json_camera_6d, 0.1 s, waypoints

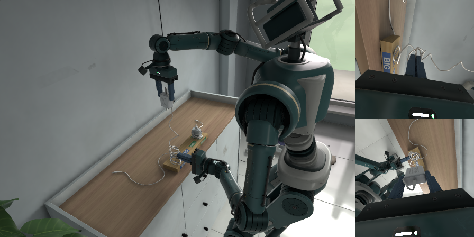R -47 -93 1026, 9 85 52, -74 -29 60, 53. L 10 171 1159, -85 -22 49, -6 -86 -50, 3. Base. Camera 809, -8 -86 -50
{"right": {"position": [-0.047, -0.093, 1.026], "rotation": [-0.661, 0.445, -0.604, -0.745, -0.290, 0.601], "gripper": 0.053}, "left": {"position": [0.010, 0.171, 1.159], "rotation": [-0.531, 0.452, -0.717, -0.060, -0.864, -0.500], "gripper": 0.003}, "base": [0.000, 0.000, 0.000]}

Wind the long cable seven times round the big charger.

{"right": {"position": [-0.045, -0.110, 1.013], "rotation": [-0.655, 0.448, -0.609, -0.750, -0.287, 0.596], "gripper": 0.045}, "left": {"position": [0.011, 0.174, 1.161], "rotation": [-0.529, 0.444, -0.724, -0.062, -0.870, -0.488], "gripper": 0.004}, "base": [0.000, 0.000, 0.001]}
